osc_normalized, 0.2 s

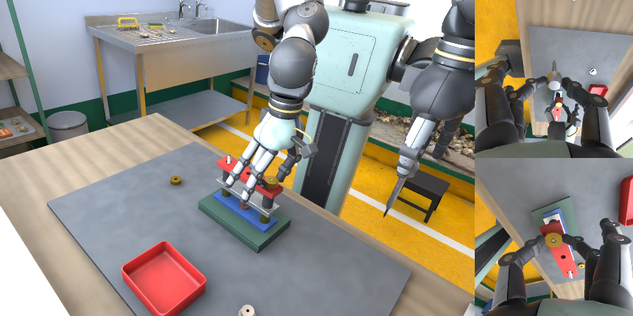R 533 76 165, 0 -1 -100, 93 -37 0, 25, tips 0 -23 145, 23 78 145, 0 20 147, -23 88 141. L 514 290 295, 0 -1 -100, 99 -10 1, 20, tips 0 21 145, 23 -78 145, 0 -17 146, -23 -78 145. Base. Camera 997 300 532, -70 -47 -54, -60 80 8

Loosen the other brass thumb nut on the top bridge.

[-0.005, 0.002, -0.006, 0.001, 0.001, -0.010, 0.82, 0.000, -0.050, 0.013, 0.000, 0.000, 0.000, 0.000, 0.064, 0.020, 0.000, 0.000, 0.000, 0.000, 0.000, 0.000, 0.000, 0.000, 0.000, 0.92, 0.000, 0.000, 0.000, 0.000, 0.000, 0.000, 0.000, 0.000, 0.000, 0.000, 0.000, 0.000, 0.000, 0.000, 0.000]
